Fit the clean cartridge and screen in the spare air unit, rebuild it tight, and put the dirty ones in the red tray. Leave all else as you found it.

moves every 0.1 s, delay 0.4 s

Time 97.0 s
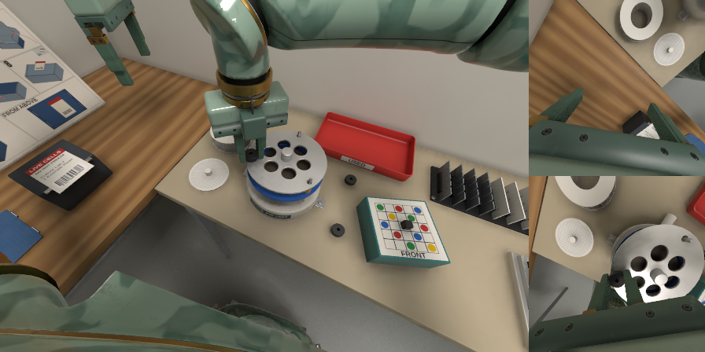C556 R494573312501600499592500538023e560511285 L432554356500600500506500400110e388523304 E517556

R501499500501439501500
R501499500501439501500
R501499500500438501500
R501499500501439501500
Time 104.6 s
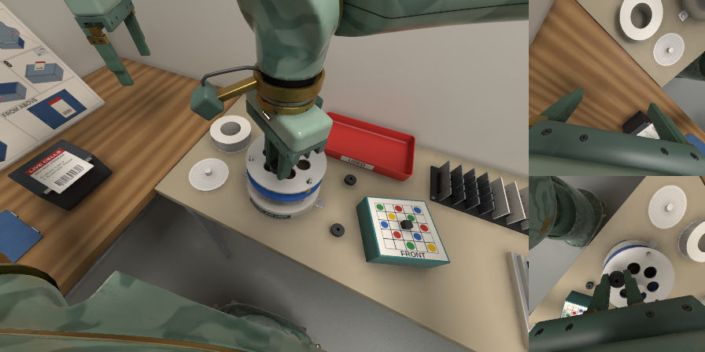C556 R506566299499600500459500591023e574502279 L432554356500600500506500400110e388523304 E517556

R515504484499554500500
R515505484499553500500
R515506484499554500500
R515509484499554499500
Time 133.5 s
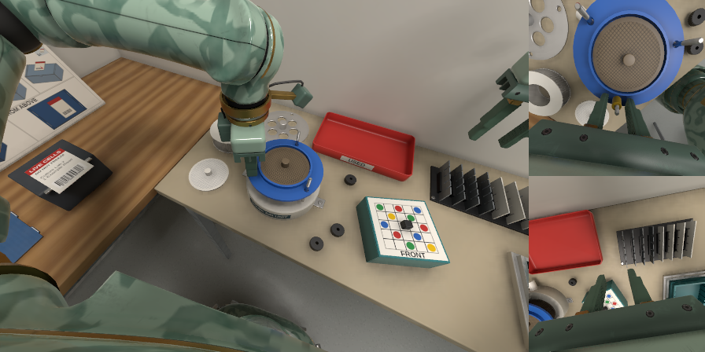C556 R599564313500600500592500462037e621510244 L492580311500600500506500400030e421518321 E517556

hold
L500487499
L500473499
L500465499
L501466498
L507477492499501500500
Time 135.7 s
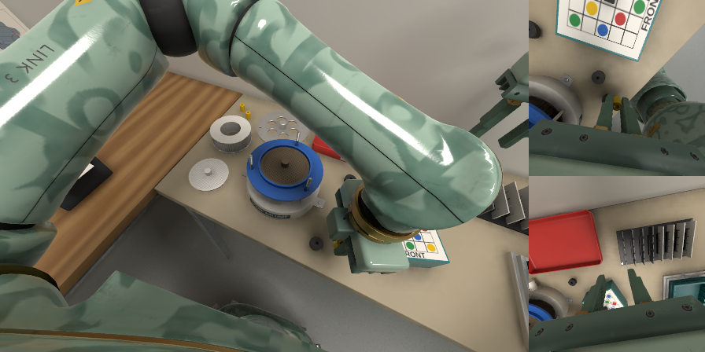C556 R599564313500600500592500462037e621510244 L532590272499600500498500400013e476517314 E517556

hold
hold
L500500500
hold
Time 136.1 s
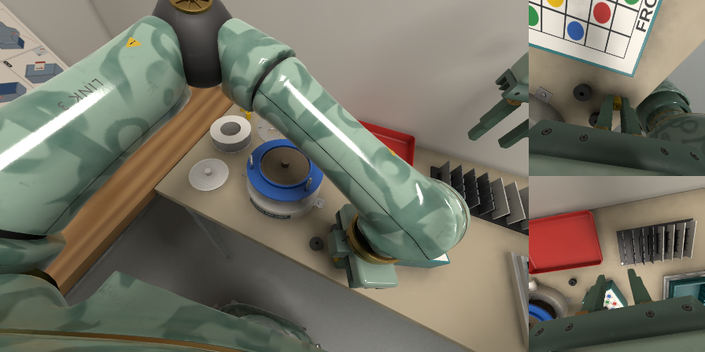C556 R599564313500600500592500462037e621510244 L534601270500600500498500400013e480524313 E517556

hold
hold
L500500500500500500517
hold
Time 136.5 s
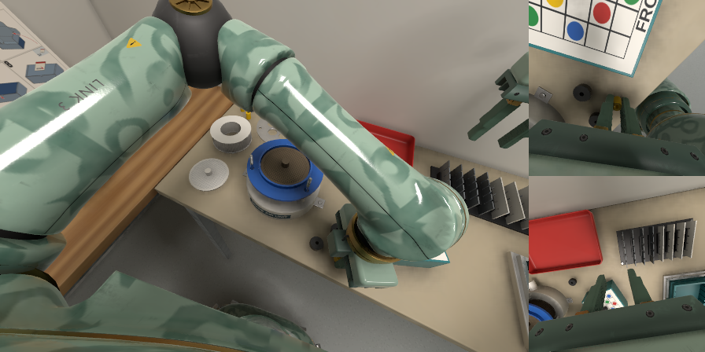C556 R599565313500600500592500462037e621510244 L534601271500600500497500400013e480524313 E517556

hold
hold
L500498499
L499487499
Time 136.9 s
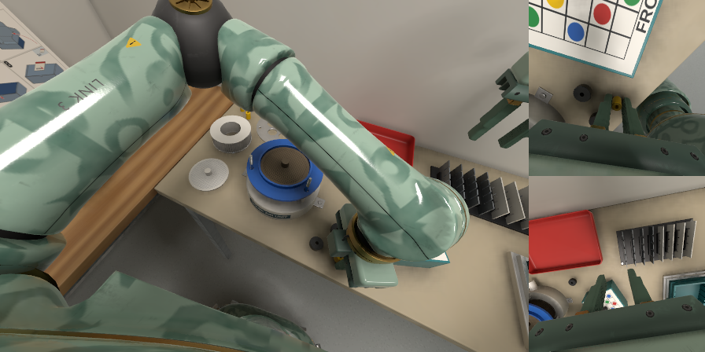C556 R599564313500600500592500462037e621510244 L534601271500600500497500400018e480524313 E517556

L497473500
L489461504
R498499499500500500493 L479455509
R486500499500495500500 L467460515
R469501499500490500500 L457471520
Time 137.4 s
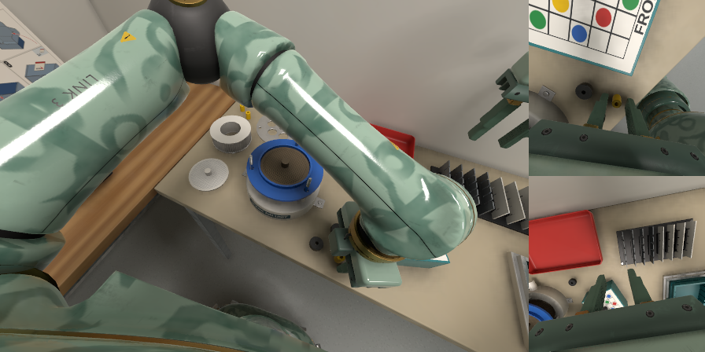C556 R599564313500600500592500462037e621510244 L534599271500600500498500400030e480523313 E517556

R454502500500485499500 L451481523
R446502500500482499500 L448487524e439497513
R444502499500481500500 L448490524
R443502498500481501500 L448492525
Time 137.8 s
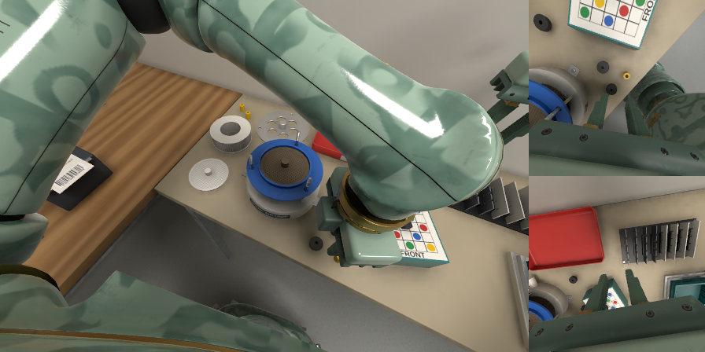C556 R595565313499600500594501466030e621510245 L524581276500600500497500400030e469510315 E517556

R442502498500480501500 L447492525
R442502499500480500500 L447492525
R442502499500481500500 L447491525
R443502498500481501500 L447491525
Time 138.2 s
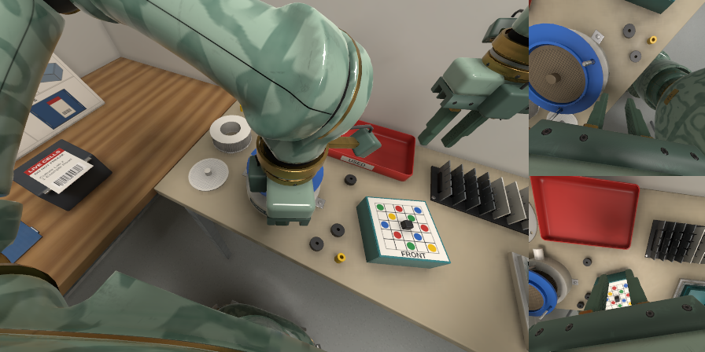C556 R573565313500600500600500492030e615508253 L502575286501600500497500400030e444507320 E517556

R443502498500481501500 L447491524499500501500
R443502499501481500500 L447492524
R443503499501481500500 L447492525
R443502499500481501500 L446491525
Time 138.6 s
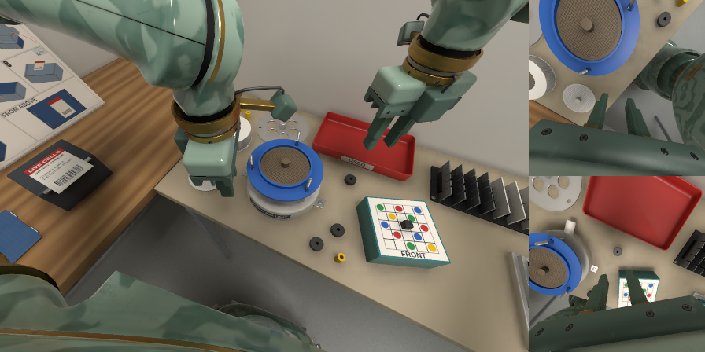C556 R548567313501600500598500521030e604507265 L481572296501600500497500400030e415510316 E517556

R452502499500483501500 L447491524
R463501499500487501500 L448492524
R478501499500493500500 L455493521
L465495516
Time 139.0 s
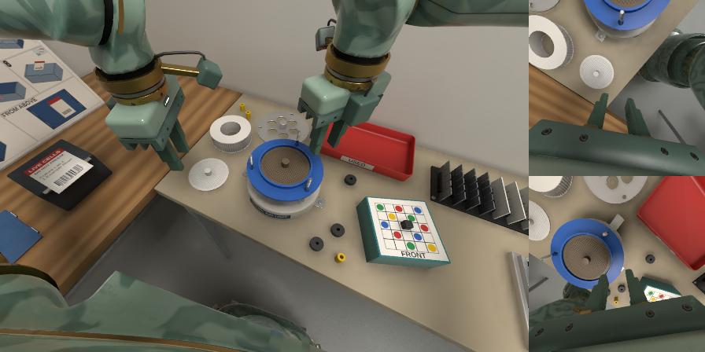C556 R524568313501600500588499548030e588506276 L459568307501600499497499400030e389517304 E517556

L479497509
R501499500
L498500501501500500500
hold
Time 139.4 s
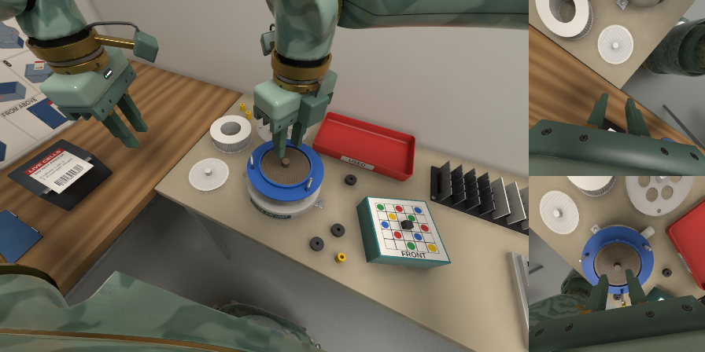C556 R510568312501600500579500561030e575507281 L439565316501600499498499400030e375525290 E517556

L500499500500500500500
L500499499
hold
R500500499 L500500499
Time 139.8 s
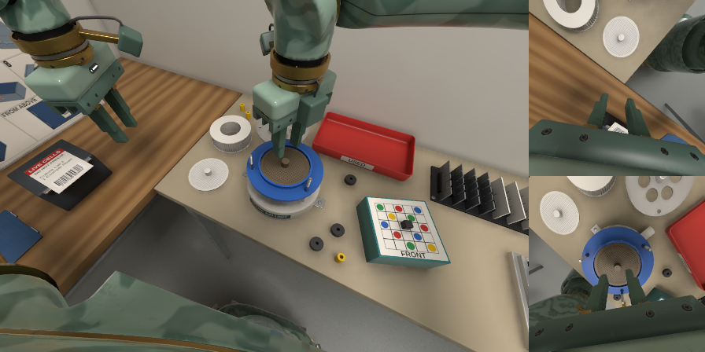C556 R510568312500600500579500561030e574507281 L435565318500600500498500400030e373527287 E517556

R501510500500499500500
R502523500
R501527500
R500522500
R500513499
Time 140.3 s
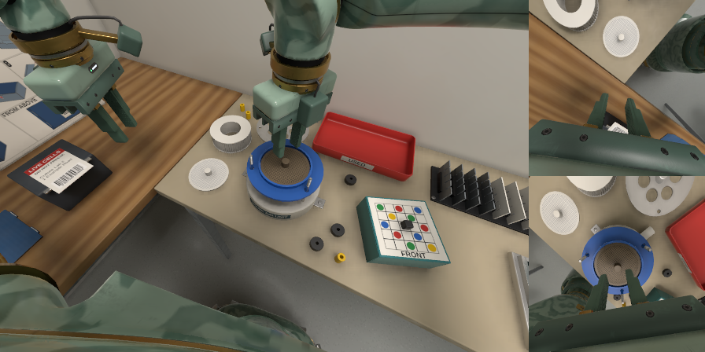C556 R510568313500600500579500561030e575507281 L435564318500600500497500400030e373527287 E517556

hold
hold
R500499500501500501476
hold
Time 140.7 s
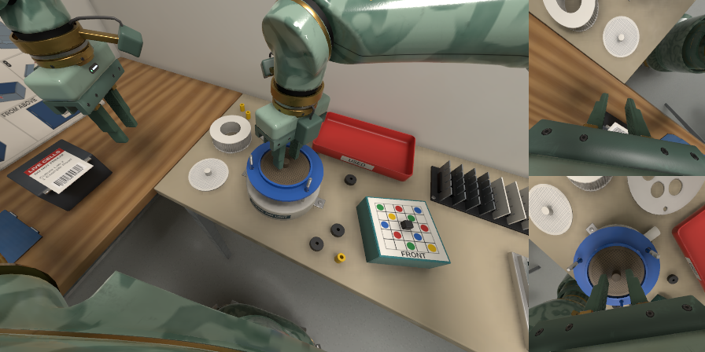C556 R510577313500600500579500561030e575512283 L435565318500600500497500400030e373527287 E517556

R500500499500500500500
hold
hold
hold
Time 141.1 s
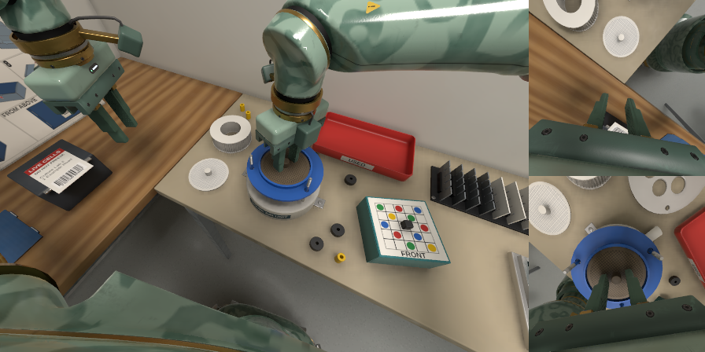C556 R510579313500600500579500562015e576513283 L435564318500600500497500400030e373527287 E517556

hold
R500486500
R500471500
R501459500
R503455501
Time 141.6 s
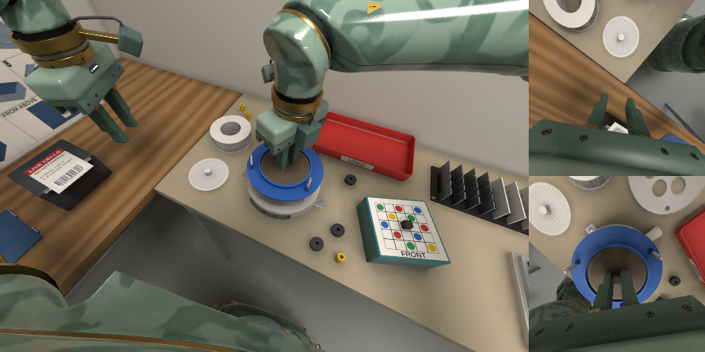C556 R510579313500600500579500562014e576513283 L435565318500600500497500400030e373527287 E517556

R510464508500499500500
R518478516500498500500
R528497525500497500500
R534510530500497500500
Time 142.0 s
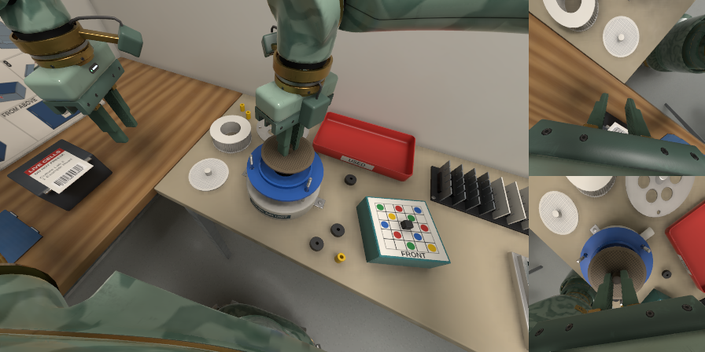C556 R511569313500600500579500561014e575507281 L435564318500600500497500400030e373527287 E517556

R536517532500497500500
R536518533501497500500
R536518533501497500500
R536518532501496499500
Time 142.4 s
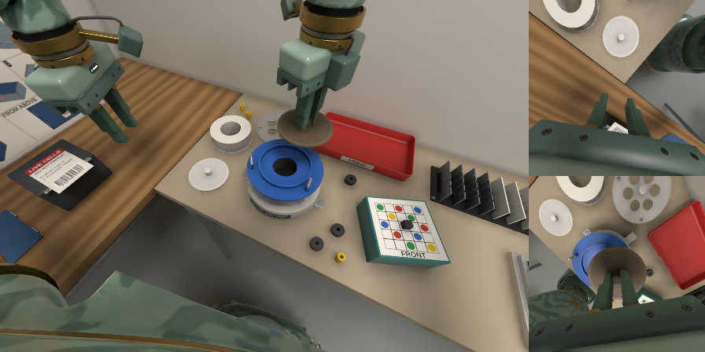C556 R520560321500600500577500564014e578502278 L435565318500600500497500400030e373527287 E517556

R536518532501496499500
R534519531501497500500
R531526528501497500500
R525532523
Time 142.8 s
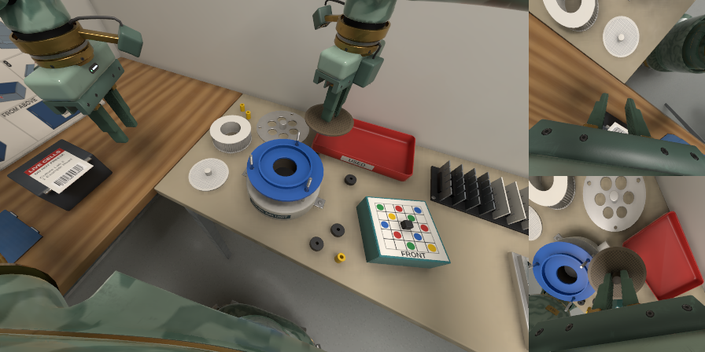C556 R536568335499600500574501568014e582508279 L435564318500600500497500400030e373527287 E517556

R515533514
R506527506
R501515501
R499504500500499500500
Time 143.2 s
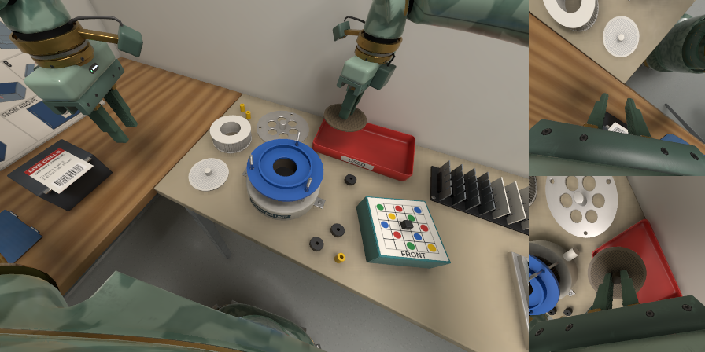C556 R549578347500600500570501571014e581516282 L435564318500600500497500400030e373527287 E517556

R499500499
R499500499500500500500
hold
hold
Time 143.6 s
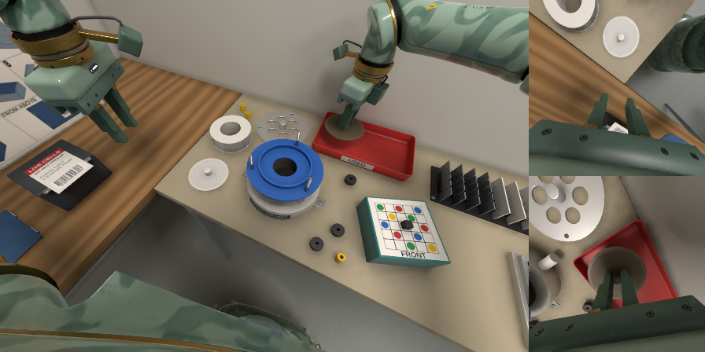C556 R552588350500600500570500572014e581523284 L435564318500600500497500400030e373527287 E517556

R502511498
R504522498
R504525499
R502519500
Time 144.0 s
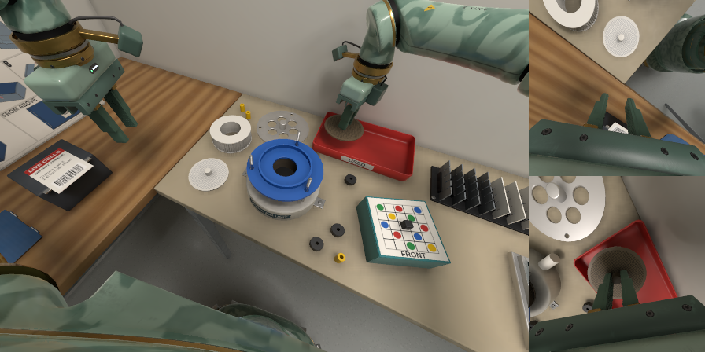C556 R552588350500600500570500572014e580523284 L435564318500600500497500400030e373527287 E517556

R500513500
R500509499
R500504499
R500501499
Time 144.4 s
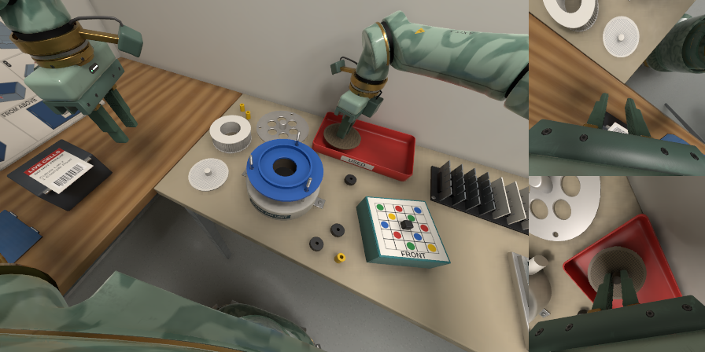C556 R553596350500600500570500572014e581527284 L435565318500600500497500400030e373527287 E517556

hold
hold
R500499500500500500516
hold
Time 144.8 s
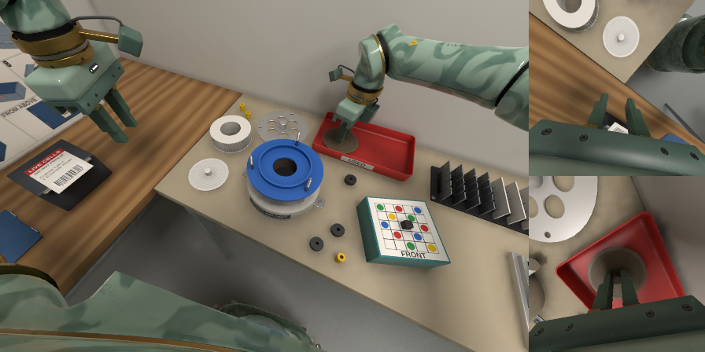C556 R553600350500600500570500572014e582530284 L435564318500600500497500400030e373527287 E517556

hold
hold
R503493497 L509500497500500500490
R508482493 L524501493
R517473487 L539501489500501500500
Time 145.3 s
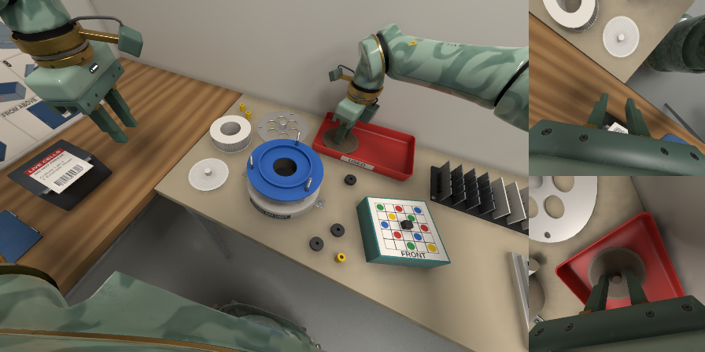C556 R553600350500600500570500572030e581530284 L435565318500600500497500400030e373527287 E517556

R526470480 L549501487
R532469475 L554502485
R534469474 L556503484
R535469473 L556503484
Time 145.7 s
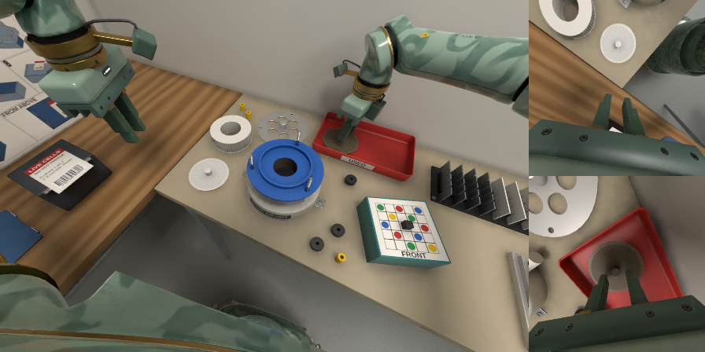C556 R556595348500600500570500572030e584527283 L442565316500600500497500400020e375525290 E517556

R535468473 L556502485
R534469474 L555502485500501500500
R533469474 L555503484
R531472476 L556503484
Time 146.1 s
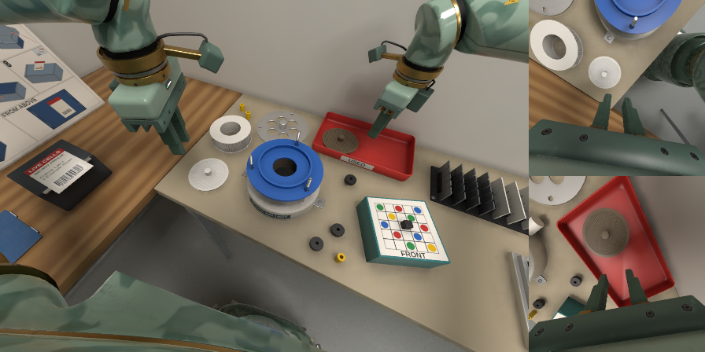C556 R569582338500600500570500572030e598518274 L465566310500600500497500400020e390517304 E517556

R524478481 L555502485
R515485487 L550502487
R507493494 L541502489
L526501492
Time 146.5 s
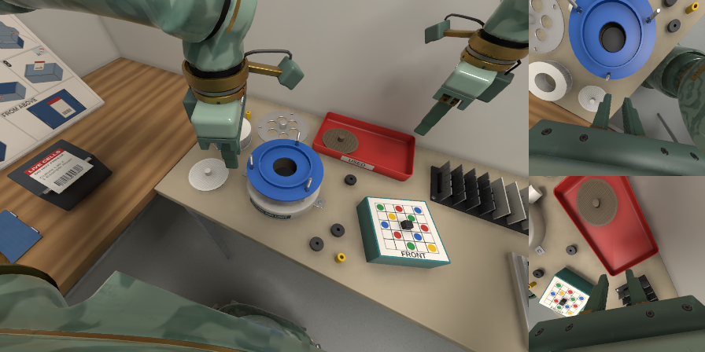C556 R582570328500600501570500572030e609510261 L485567305499600500496500400020e415510316 E517556

L512500497
hold
hold
hold
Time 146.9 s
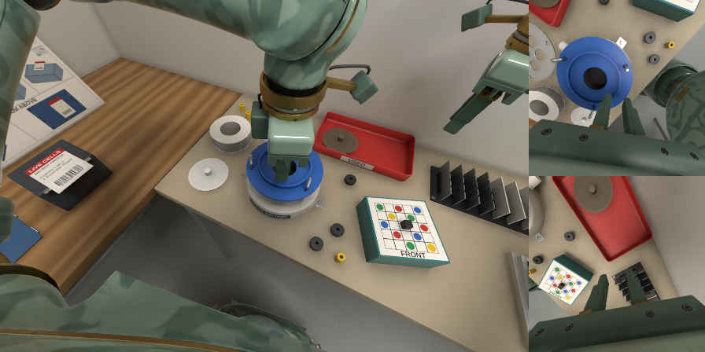C556 R589564323500600500570500572030e613507255 L507569299499600500495499400020e437507320 E517556

L499514499
L499528499
L499531499
L500524500501501499500
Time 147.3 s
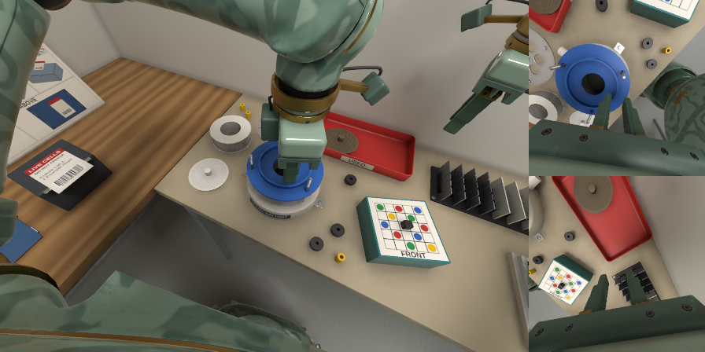C556 R589564323500600500570500572030e613507255 L509569299500600499496499400020e440507320 E517556

L500513499
hold
hold
L500500500500500500480
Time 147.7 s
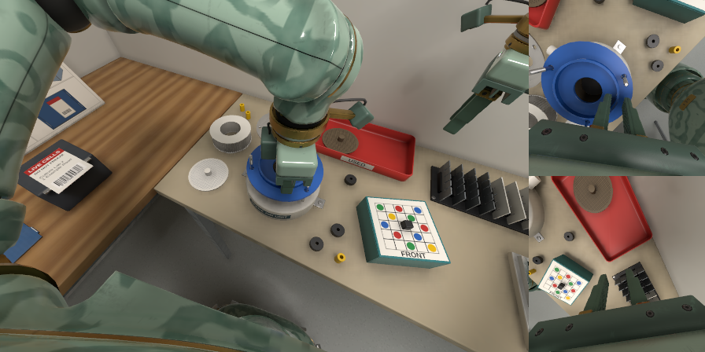C556 R589564323500600500570500572030e613507255 L508579298500600499495499400020e441512322 E517556

hold
hold
hold
hold
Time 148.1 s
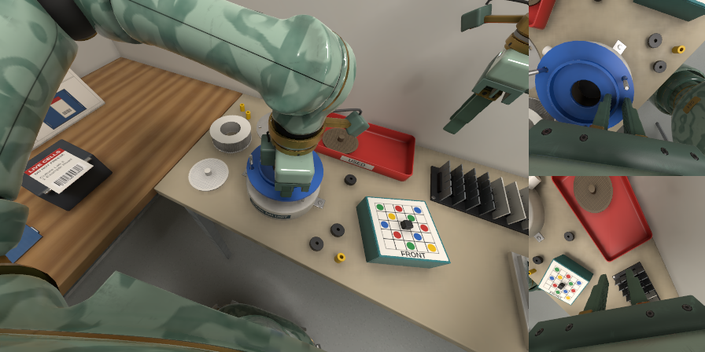C556 R589564323500600500570500572030e613507255 L508581298500600500495500400015e441515322 E517556

hold
L499490499
L499480499
L500475499
L500474499
L500470499
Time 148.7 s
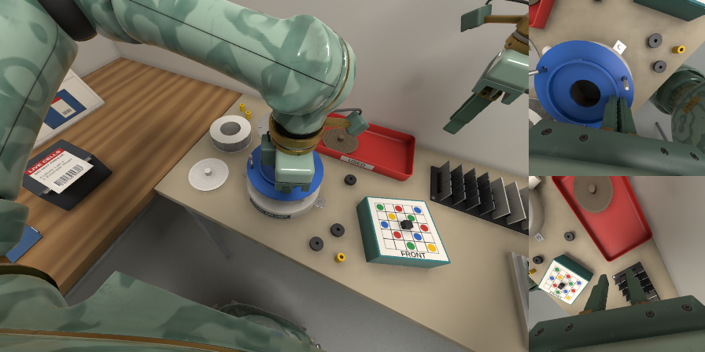C556 R589564323500600500570500572030e613507255 L508581298500600500495500400003e441515322 E517556

L500466500
L500465504
L501467511
L501482525
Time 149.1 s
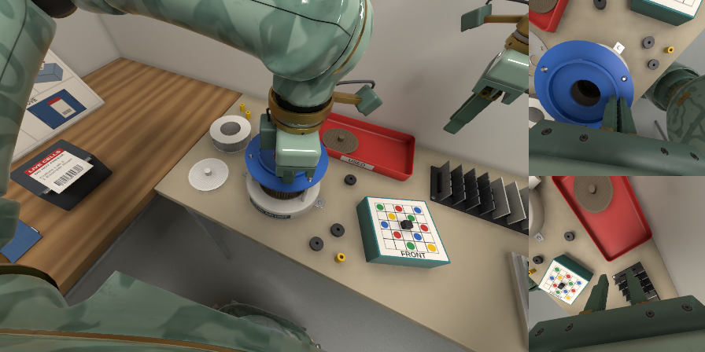C556 R589564323500600500570500572030e613507255 L508572298500600500495500400003e440508320 E517556

L502500539500501500500
L502512547
L502516551
L502517551501501500500
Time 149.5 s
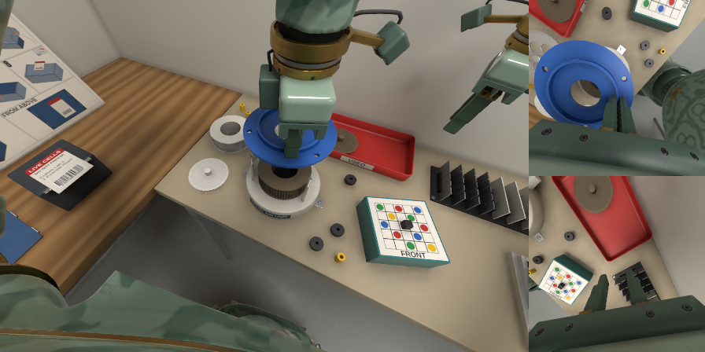C556 R589564323500600500570500572030e613507255 L509557302500600500495500400003e438500317 E517556

L503518551
L503519551502501500500
L502522549
L502531542501501500500
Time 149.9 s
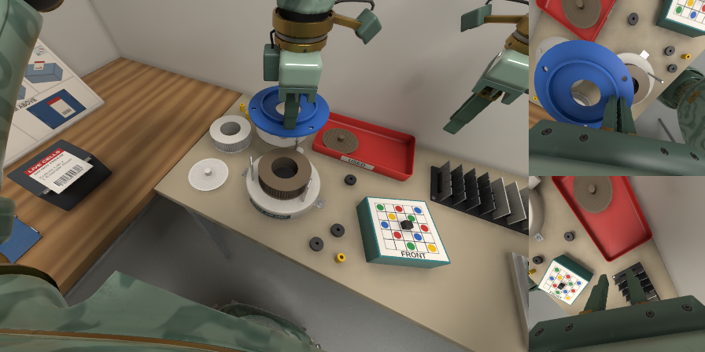C556 R589564323500600500570500572030e613507255 L510561319500600499494499400003e438507320 E517556

L502540533
L502548519
L501551508
L500546502
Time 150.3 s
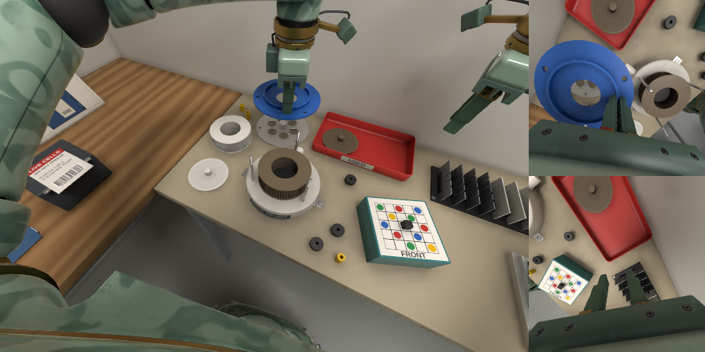C556 R589564323500600500570500572030e613507255 L511571343500600499492499400003e441517323 E517556

L500537500
L500525499
L500514499
L500505499
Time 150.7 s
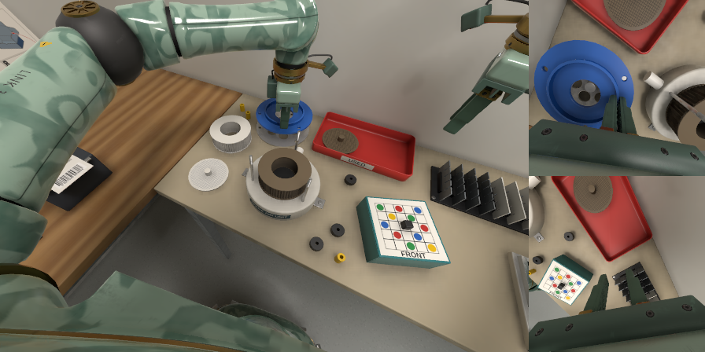C556 R589564323500600500570500572030e613507255 L511591350500600499492499400003e444530325 E517556

hold
hold
L500499500
hold
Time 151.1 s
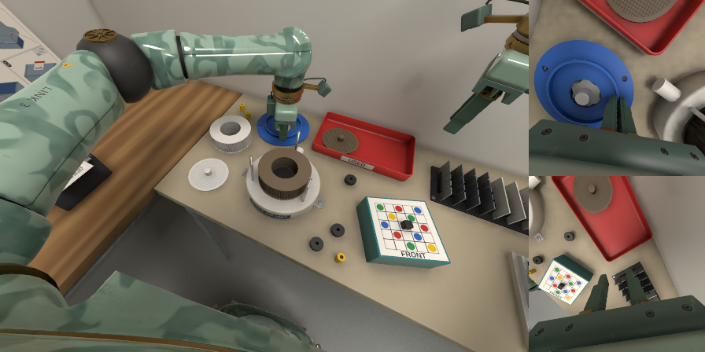C556 R589564323500600500570500572030e613507255 L512600350500600500492500400003e444538325 E517556

hold
hold
L500500499500500500517
hold
hold
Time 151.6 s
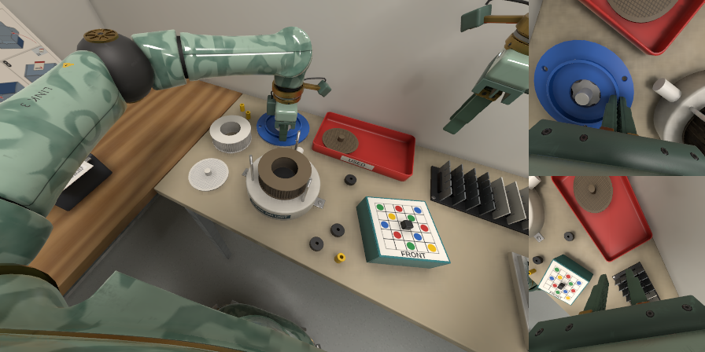C556 R589564323500600500570500572030e613507255 L512600351500600499492499400003e445538325 E517556

hold
R499499499500500500512 L499499499
R488500498500503500500 L498488500
R473500496500507500500 L495473502501500500500
R459501494500510500500 L486463509
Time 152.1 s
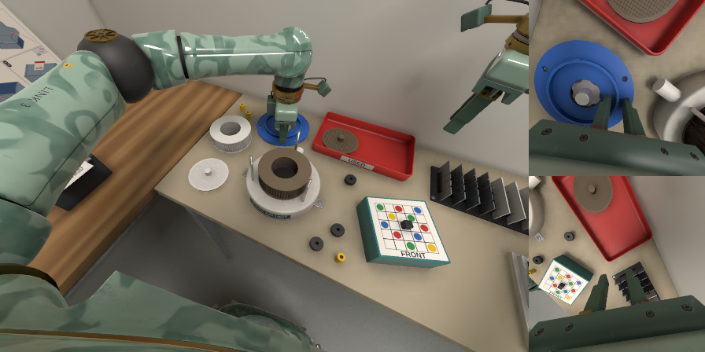C556 R589564323500600500570500572030e613507255 L512600351500600499492499400020e445538325 E517556

R452502493500513500500 L475462517
R448503493500514500500 L466465524
R449503493500514500500 L462470527
R448503492500514500500 L461471528
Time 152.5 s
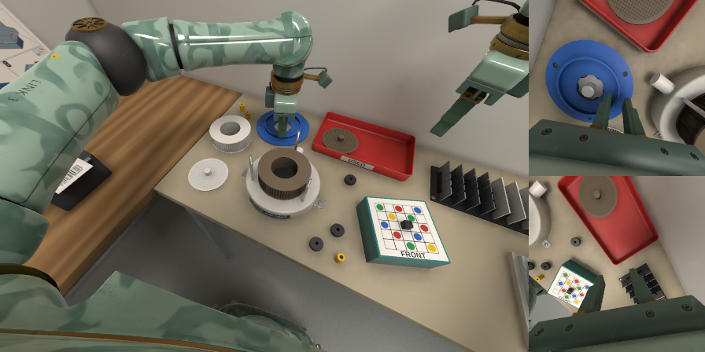C556 R581564322500600500574500567042e612507256 L510593351500600500492500400020e443535325 E517556

R448503492500514500500 L461472527
R448503492500514501500 L460472528500500500500
R449503493499514501500 L461474527
R449503493499514501500 L467477523
